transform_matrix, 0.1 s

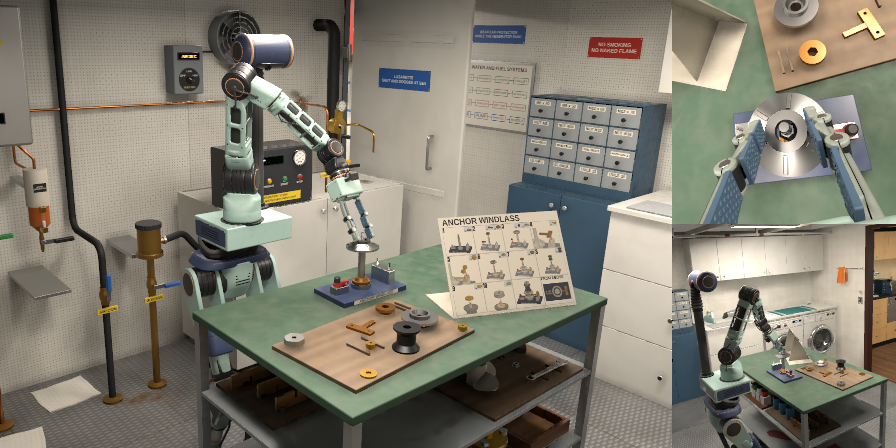R 474 151 1055, 54 3 -84, 6 -100 0, 47. Base. Camera 1873 -1194 1640, -72 64 -28, 66 75 3
matrix: 0.838 0.058 0.543 0.474 0.051 -0.998 0.028 0.151 0.544 0.004 -0.839 1.055; gripper: 0.047
base: 0.000 0.000 0.000

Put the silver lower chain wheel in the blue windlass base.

matrix: 0.839 0.059 0.541 0.473 0.051 -0.998 0.031 0.152 0.541 0.002 -0.841 1.023; gripper: 0.038
